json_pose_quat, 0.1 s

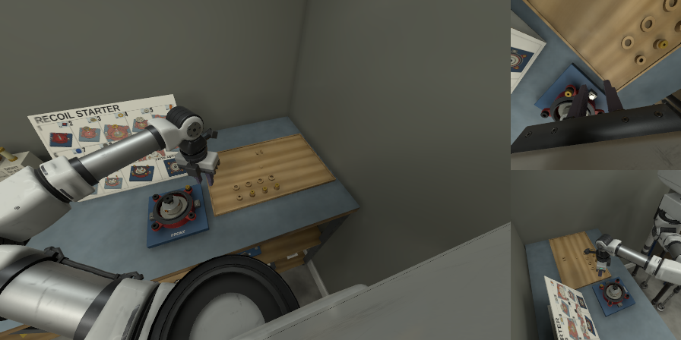R 633 16 101, 1 0 -100, -51 -86 -1, 29. Base. Camera 243 -25 574, 61 -21 -76, -32 -95 0
{"arm": {"position": [0.633, 0.016, 0.101], "rotation": [0.002, -0.965, 0.263, -0.006], "gripper": 0.029}, "base": [0.000, 0.000, 0.000]}

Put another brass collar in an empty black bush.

{"arm": {"position": [0.617, -0.033, 0.093], "rotation": [-0.002, -0.964, 0.267, -0.006]}}
